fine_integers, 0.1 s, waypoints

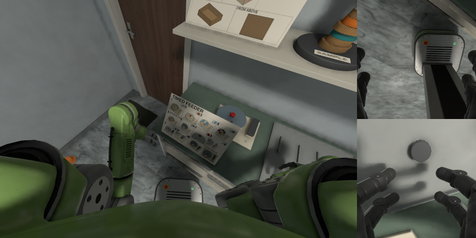R 218 -554 62, 5 3 -100, -63 78 0, 50, tips 19 -33 147, 18 33 147, -18 33 147, -18 -33 146. L 324 211 180, 0 0 -100, 0 -100 0, 126, tips 18 74 147, 18 -74 147, -18 -74 147, -18 74 147. Base. Camera 99 3 782, 53 3 -85, 6 -100 0
21826,-55407,6219,-10333,29088,253,5006,1894,-3325,14693,1842,3282,14655,-1842,3267,14651,-1842,-3274,14645,32442,21141,18036,-31402,1,21,12610,1842,7401,14657,1842,-7407,14654,-1842,-7407,14654,-1842,7408,14653,0,0,0

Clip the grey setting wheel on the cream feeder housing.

20498,-55730,5616,-11049,28852,291,4930,1892,-3324,14698,1842,3346,14657,-1842,3290,14653,-1842,-3293,14644,32476,21191,18015,-31406,1,11,12610,1842,7402,14656,1842,-7410,14652,-1842,-7410,14652,-1842,7410,14653,-32,-40,-3
